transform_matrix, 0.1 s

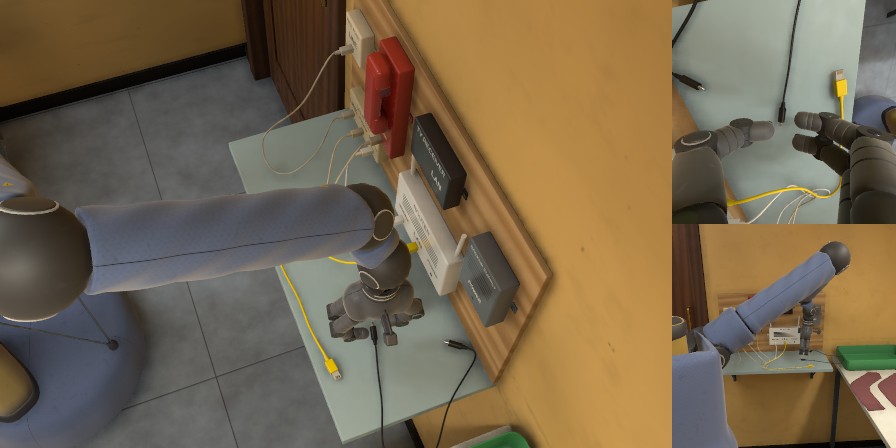R 354 -882 54, 6 7 -100, -75 66 0, 22, tips 0 -23 158, 15 21 160, -15 21 160. Base. Camera -102 -1177 1238, 41 34 -85, 64 -77 0
matrix: -0.657 -0.751 0.060 0.354 -0.748 0.660 0.065 -0.882 -0.088 -0.002 -0.996 0.054; gripper: 0.022; thumb: 0.000 -0.023 0.158; index: 0.015 0.021 0.160; middle: -0.015 0.021 0.160
base: 0.000 0.000 0.000

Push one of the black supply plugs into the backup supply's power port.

matrix: -0.657 -0.752 0.062 0.354 -0.749 0.659 0.063 -0.886 -0.088 -0.005 -0.996 0.027; gripper: 0.021
